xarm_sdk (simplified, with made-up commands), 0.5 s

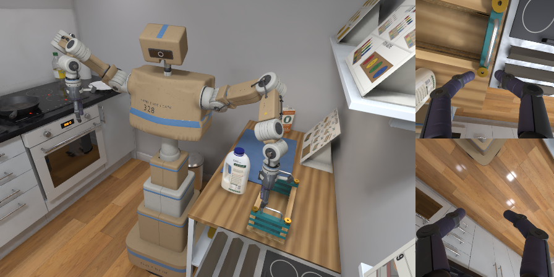R 294 -312 331, 1 0 -100, 80 61 0, 62, tips 0 -40 146, 0 39 147. L 341 571 178, 0 0 -100, 99 15 0, 31, tips 0 24 146, 0 -24 147. Base. Camera 1076 544 837, -83 -24 -50, -32 94 7
right.set_servo_cartesian([293.8, -312.1, 331.4, 179.8, 0.3, 127.3])
right.set_gripper_position(418)
right.move_thumb(0.0, -39.6, 146.3)
right.move_index(0.0, 39.0, 146.8)
left.set_servo_cartesian([341.2, 571.0, 178.4, 179.8, 0.0, 98.8])
left.set_gripper_position(212)
left.move_thumb(0.0, 24.1, 146.2)
left.move_index(0.0, -23.9, 146.7)
base.move(0.0, 0.0, 0.0)

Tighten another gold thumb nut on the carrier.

right.set_servo_cartesian([294.4, -311.1, 331.6, 179.8, 0.4, 127.3])
right.move_thumb(0.0, -39.5, 146.3)
right.move_index(0.0, 38.7, 146.7)
left.set_servo_cartesian([351.2, 652.4, 178.6, 179.8, 0.2, 119.4])
left.set_gripper_position(219)
left.move_thumb(0.0, 24.1, 146.3)
left.move_index(0.0, -24.4, 146.8)
